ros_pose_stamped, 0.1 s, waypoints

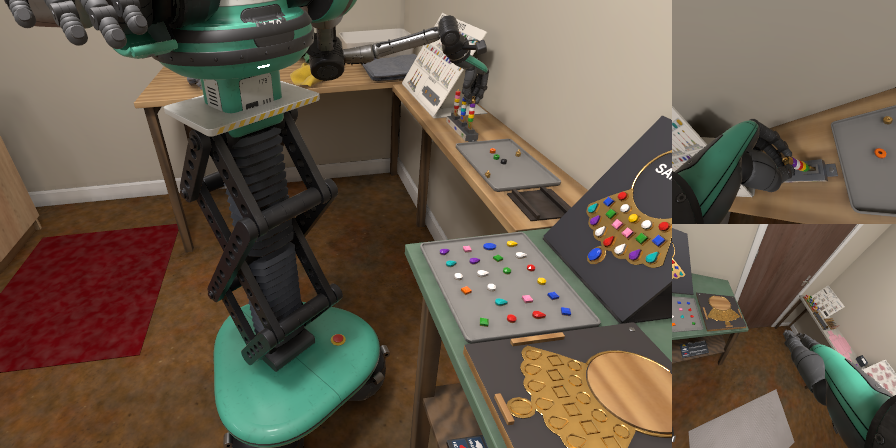R 342 -378 1263, 0 0 -100, 100 0 0, 30, tips 55 104 74, 27 143 97, 5 153 102, -18 145 97, -40 123 85. L 153 651 918, -1 -1 -100, -24 -97 1, 3, tips 14 -38 124, 21 -61 126, 4 -50 124, -13 -51 122, -28 -54 109. Base. Camera 799 -507 1334, -62 57 -55, 70 72 -4
right_pose: {position: {x: 0.3416, y: -0.3775, z: 1.2631}, orientation: {x: -0.707, y: -0.707, z: -0.001, w: 0.002}}
right_gripper: {position: 0.0295}
right_thumb: {thumb_x: 0.0552, thumb_y: 0.1037, thumb_z: 0.0744}
right_index: {index_x: 0.0266, index_y: 0.1431, index_z: 0.0972}
right_middle: {middle_x: 0.0045, middle_y: 0.1533, middle_z: 0.1022}
right_ring: {ring_x: -0.0176, ring_y: 0.1447, ring_z: 0.0973}
right_little: {little_x: -0.0398, little_y: 0.1226, little_z: 0.0854}
left_pose: {position: {x: 0.1528, y: 0.6506, z: 0.9182}, orientation: {x: 0.992, y: -0.122, z: -0.007, w: 0.005}}
left_gripper: {position: 0.0028}
left_thumb: {thumb_x: 0.0145, thumb_y: -0.0381, thumb_z: 0.1239}
left_index: {index_x: 0.0213, index_y: -0.0612, index_z: 0.1258}
left_middle: {middle_x: 0.0037, middle_y: -0.0504, middle_z: 0.1242}
left_ring: {ring_x: -0.0127, ring_y: -0.0511, ring_z: 0.1218}
left_little: {little_x: -0.0276, little_y: -0.0536, little_z: 0.1091}
base: {forward: 0.0000, left: 0.0000, turn_left: 0.000}

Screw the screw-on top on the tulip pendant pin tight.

right_pose: {position: {x: 0.3415, y: -0.3774, z: 1.2629}, orientation: {x: -0.707, y: -0.707, z: 0.000, w: 0.000}}
right_gripper: {position: 0.0288}
right_index: {index_x: 0.0267, index_y: 0.1432, index_z: 0.0971}
right_middle: {middle_x: 0.0045, middle_y: 0.1537, middle_z: 0.1011}
right_ring: {ring_x: -0.0178, ring_y: 0.1444, ring_z: 0.0978}
right_little: {little_x: -0.0400, little_y: 0.1235, little_z: 0.0844}
left_pose: {position: {x: 0.1523, y: 0.6524, z: 0.9178}, orientation: {x: 0.917, y: -0.400, z: -0.003, w: 0.002}}
left_gripper: {position: 0.0000}
left_thumb: {thumb_x: 0.0158, thumb_y: -0.0466, thumb_z: 0.1213}
left_index: {index_x: 0.0206, index_y: -0.0519, index_z: 0.1229}
left_middle: {middle_x: 0.0037, middle_y: -0.0503, middle_z: 0.1242}
left_ring: {ring_x: -0.0127, ring_y: -0.0519, ring_z: 0.1218}
left_little: {little_x: -0.0279, little_y: -0.0539, little_z: 0.1091}
